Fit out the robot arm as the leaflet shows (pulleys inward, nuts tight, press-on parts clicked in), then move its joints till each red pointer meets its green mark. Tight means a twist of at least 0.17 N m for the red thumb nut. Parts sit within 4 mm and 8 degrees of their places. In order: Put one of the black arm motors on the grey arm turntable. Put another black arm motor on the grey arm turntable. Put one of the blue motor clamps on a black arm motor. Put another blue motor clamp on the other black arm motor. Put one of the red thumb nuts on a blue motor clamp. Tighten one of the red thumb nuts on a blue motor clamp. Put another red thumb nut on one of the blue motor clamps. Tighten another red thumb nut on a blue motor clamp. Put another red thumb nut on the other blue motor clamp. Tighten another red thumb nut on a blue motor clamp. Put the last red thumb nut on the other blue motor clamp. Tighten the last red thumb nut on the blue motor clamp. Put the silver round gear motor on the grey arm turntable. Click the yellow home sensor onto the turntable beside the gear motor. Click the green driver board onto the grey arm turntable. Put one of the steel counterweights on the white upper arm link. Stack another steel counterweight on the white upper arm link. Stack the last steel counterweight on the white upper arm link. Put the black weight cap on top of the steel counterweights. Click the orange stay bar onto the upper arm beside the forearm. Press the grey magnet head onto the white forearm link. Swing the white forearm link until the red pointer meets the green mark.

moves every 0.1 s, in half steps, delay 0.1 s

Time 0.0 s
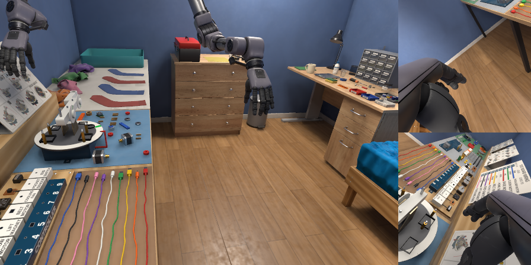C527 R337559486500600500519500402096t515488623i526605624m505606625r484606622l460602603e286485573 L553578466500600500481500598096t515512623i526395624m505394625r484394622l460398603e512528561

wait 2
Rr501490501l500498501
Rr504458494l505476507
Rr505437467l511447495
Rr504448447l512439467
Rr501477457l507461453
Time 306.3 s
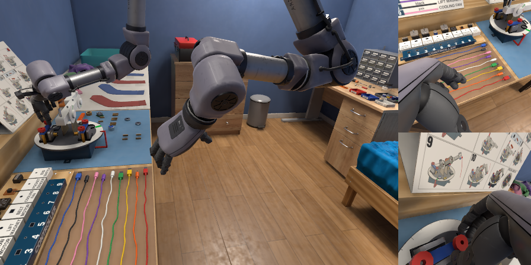C527 R357602464508600505419504558029t515525624i522569625m505568625r489540565l473538558e442541487 L494571374522581555594468509096t515512623i526395624m505394625r484394622l460398603e575523392

R503500501487388499500
R500500500484388498500
R500498500486394497500
R499496503486394497500
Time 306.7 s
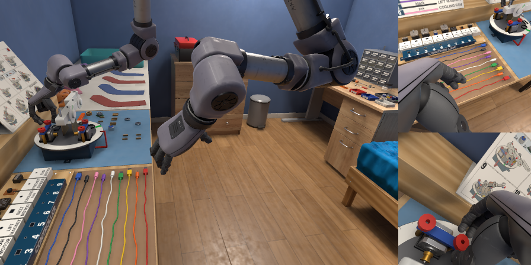C527 R358602464507600502403507477029t515525624i522569625m505568625r489540566l473538560e446536510 L494571374522581555594468509096t515512623i526395624m505394625r484394622l460398603e575523391

R499498503486402497500
R499498503486404497500
R498498501488406497500
R496498502489408496500
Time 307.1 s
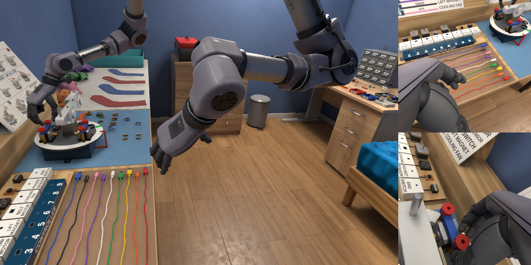C527 R358602465508600500438505422029t515525624i522569625m505568625r489540566l473538560e432525526 L494571374522581555594468509096t515512623i526395624m505394625r484394622l460398603e575523392

R496496500488406497500i500501500
R498496501487402495500t500504500i500498500m500496500
R498496501487396495500t500505500i500497500
R497498497487398495500m500496500
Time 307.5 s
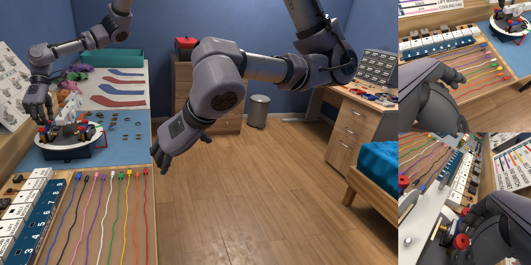C527 R358602465510599499515497401026t515527624i522568625m505567625r489540566l473538560e415522522 L494571374522581555594468509096t515512623i526395624m505394625r484394622l460398603e575523392

R497502497489414496500t500504500i500497500m500496500
R501502497497466497500t500503500i500497500
R502500499506532498500t500499500i500497500m500501500
R503502503511578500500t500502499m500500501
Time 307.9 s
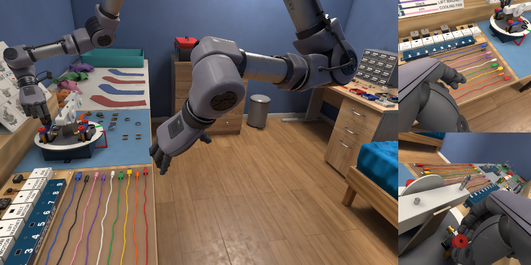C527 R357602465512599498552492415020t515529625i522565625m505562625r489540566l473538560e405525506 L493571374522581555594468509096t515512623i526395624m505394625r484394622l460398603e575523392

R502502499512600502500t501511497i500497499m500495498r500500499l500500499
R502500499510604502500t502520494i499493498m500490496r500500497l500500497
R502500499508598503500t503525491i499490496m500488494
R501500497508594503500t503523492i499490497r500500497
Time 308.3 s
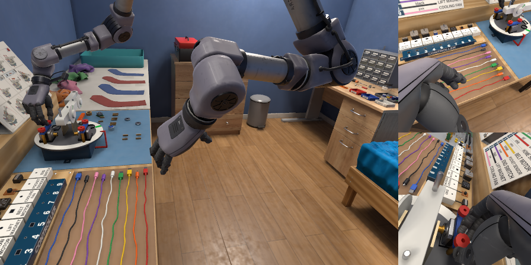C527 R357603465511599499492500400018t515531624i522564625m505563625r489540565l473538558e417522523 L494571374522581555594468509096t515512623i526395624m505394625r484394622l460398603e575523391

R500498496509594505500r500500497l500500498
R500498496509594505500m500489496l500500498
R498498496509598505500t504521492i499492497r500500497l500500498
R498498496511602504500t504520493i499493498m500490496r500501497l500500498
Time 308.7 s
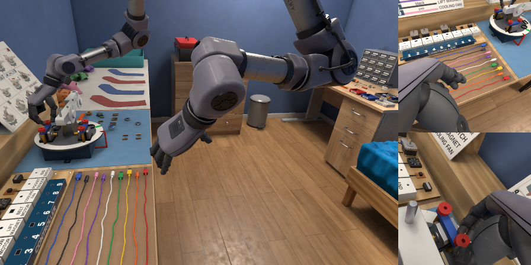C527 R358603465508600499423506437017t514531624i522563624m505563625r489540561l473538555e434527525 L494571374522581555594468509096t515512623i526395624m505394625r484394622l460398603e575523392

R497498497513606505500t503519494m500491496l500501498
R496498495513610505500t502518494r500501498l500501498
R496498495515612504500t502518494i499493498r500501498l500501498
R495498498514614503500t502517495i499494499m500492497l500501498
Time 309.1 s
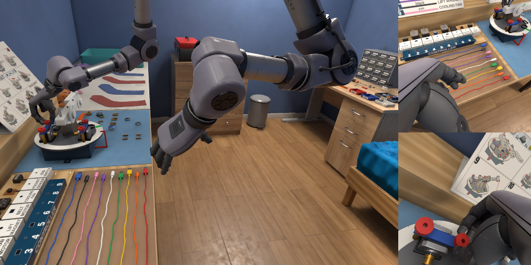C527 R358603464507600501401507512017t515531624i522563624m505562625r488541557l473539553e446537507 L494571374523581555594468509096t515512623i526395624m505394625r484394622l460398603e575523392

R495498498514612503500r500501499
R496498500514610503500r500501499l500501499
R496498500514614503500t503516495i500496498m500493497
R496498502516612502500t503513496i500496499m500494497
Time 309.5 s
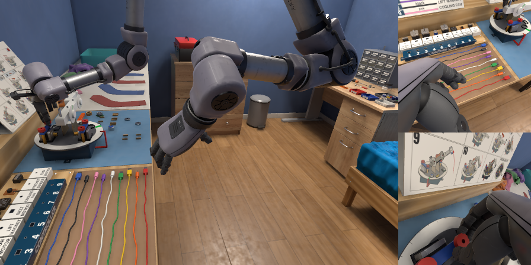C527 R357603464508600504443501582017t515531624i522563625m505563626r488543556l472540551e440541484 L494571374522581554594468509096t515512623i526395624m505394625r484394622l460398603e575523392

R496496502515604500500t501506499i500498500m500497499
R496496502511588500500t500499500i500500501m500499500
R497496503509560500500m500500499
Rt500499500i500501500
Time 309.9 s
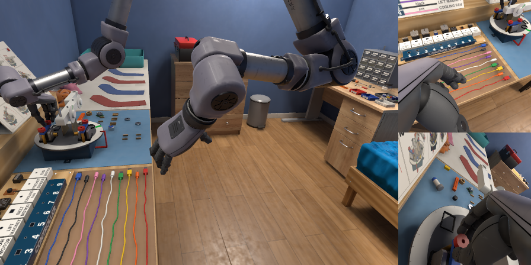C527 R357603464510599505511494599019t514529625i522564625m505564626r488543556l472540551e422537470 L494571374522581555594468509096t515512623i526395624m505394625r484394622l460398603e575523392

Rm500501500
Rt500499500i500503500m500502500
Rt500495500i500505500m500506500r500499502l500499502
Rm500505500r500499505l500499504
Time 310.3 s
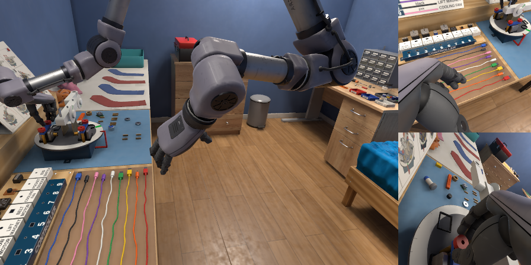C527 R357603465511599506516492598023t514528625i522565625m505565626r488543556l472540551e419536468 L494571374522581555594468509096t515512623i526395624m505394625r484394622l460398603e575523392

Rt501497500i500502500m500503500r500499506l501498505
Rt501500500r500499505l500498505
R500500500497480499500r500499505l500499504
R502498499495448498500r500499504l500500503
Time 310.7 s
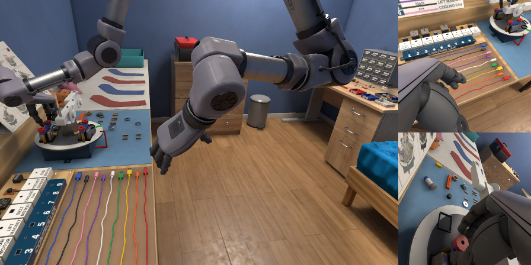C527 R356602465511599506514492599030t515524625i522568625m505569625r489541562l473537557e419536468 L494571374522581555594468509096t515512623i526395624m505394625r484394622l460398603e575523392

R504498498490420498500r500499503
R504500498488400498500l500500501
R502500499488392498500
R503500501488388498500
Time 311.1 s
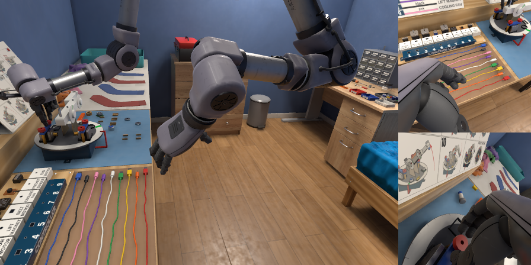C527 R357602464509599506452499588029t515524625i522568625m505569625r489540566l473538559e433540477 L494571374522581555594468509096t515512623i526395624m505394625r484394622l460398603e575523392

R500498500487388499500
R501498502486386497500
R501498502486388497500
R500498500484388498500
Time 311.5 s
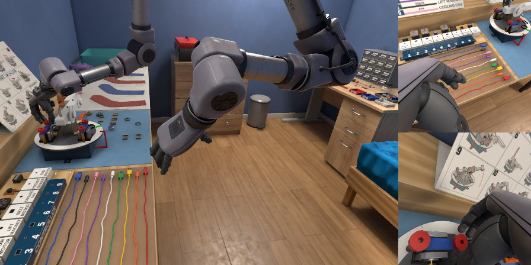C527 R357602464508600504403507522029t515524625i522568625m505569625r489540566l473538559e446539497 L494571374522581555594468509096t515512623i526395624m505394625r484394622l460398603e575523391

R500498500484392498500
R501498502484396498500
R501498502486400497500
R499498503486404497500
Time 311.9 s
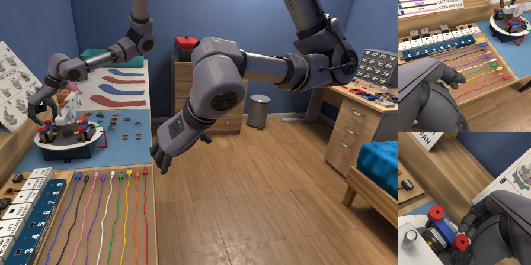C527 R358602465508600501418507443029t515524625i522568625m505569625r489540566l473538559e441531519 L494571374522581555594468509096t515512623i526395624m505394625r484394622l460398603e575523391

R498498501488408497500
R496498502488408497500
R497496499488408497500t500502500m500499500
R496496500487400495500t500505500i500496500m500496500
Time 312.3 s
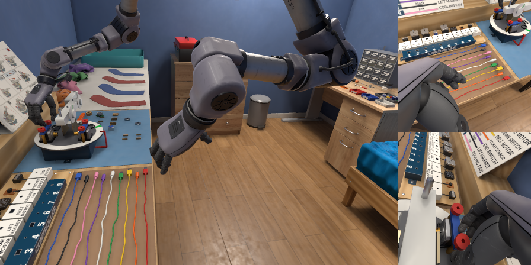C527 R358603465509600499466502406029t515524625i522568625m505569625r489540566l473538559e424522527 L494571374522581555594468509096t515512623i526395624m505394625r484394622l460398603e575523392

R497496499487394495500t500506500i500495500m500495500
R498498496487398495500t500506500i500495500m500495500
R499502498489412496500t500502499i500499499m500499499
R499502498496460495500t500511497i500494498m500495498r500500499l500500499
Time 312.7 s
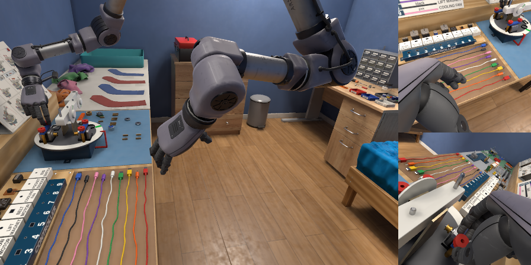C527 R357603465512599498547493412019t516530625i522564626m505564626r489540566l473538559e408524512 L494571374522581554594468509096t515512623i526395624m505394625r484394622l460398603e575523392

R502500499504526498500t501519493i499491497m500492496r500500497l500500497
R503500501509574500500t501523492i499489497m500490496
R502500499512600502500t502516495i499493498m500493497r500500497
R501500497512604502500t503517495i499492498m500492497r500500497l500500498
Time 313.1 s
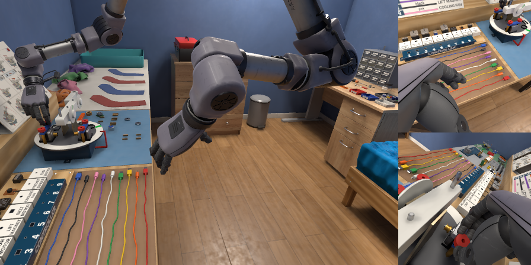C527 R357603465512599499523496403016t514532624i522563625m505563624r489540563l473538556e409524514 L494571374522581555594468509096t515512623i526395624m505394625r484394622l460398603e575523392

R501500497510600502500t503519493i499491497m500491497l500500498
R501502497508598503500t504521493i499490497r500500497l500500498
R501500497509594505500t503520493i499491497r500501497l500501498
R499500498509592505500t503519493i499492498m500492497l500501498
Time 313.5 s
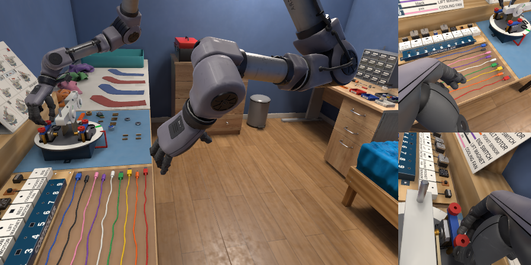C527 R358603465510600499451504413016t515531624i522562624m505563624r489540559l473538554e425523527 L494571374522581555594468509096t515512623i526395624m505394625r484394622l460398603e575523392

R499500498511598504500
R498500496512602503500t503518494i499493498m500494498r500501498l500501498
R498500496512606503500t503517494
R497500497514608503500i499494498
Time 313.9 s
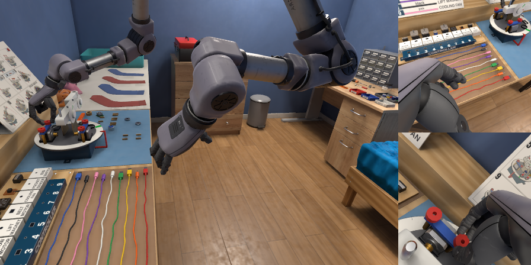C527 R357603464508600500405507470016t515531624i522562625m505563624r488541557l473539552e442532518 L494571374522581555594468509096t515512623i526395624m505394625r484394622l460398603e575523392

R497500499514610503500t502516495r500501499l500501499
R497500499515610504500m500495498
R497500499516614502500
R497500499516612502500
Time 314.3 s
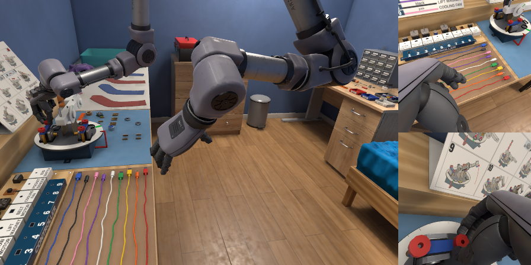C527 R357603464507600503414505551017t516531624i522562624m505562624r488543556l472540551e446540496 L494571374522581554594468509096t515512623i526395624m505394625r484394622l460398603e575523392

R497500499516610502500
R497498499513614501500i500495499
R496498502513602501500t502508498i500497499m500497499
R496498502513590499500t500499500i500499500m500499500
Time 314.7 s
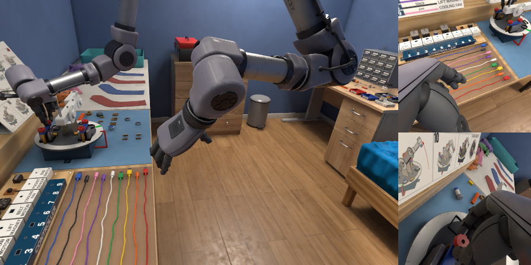C527 R357603464509599505480497598017t515531624i522562625m505563625r488543556l472540551e431540476 L494571374522581555594468509096t515512623i526395624m505394625r484394622l460398603e575523392

R498498501508562499500t501499500i500500499m500500499
R500498500504528500500t501499500i500501500m500500499
Rt501499500m500500499
R500498500501500497500t501499500i500502500m500501500
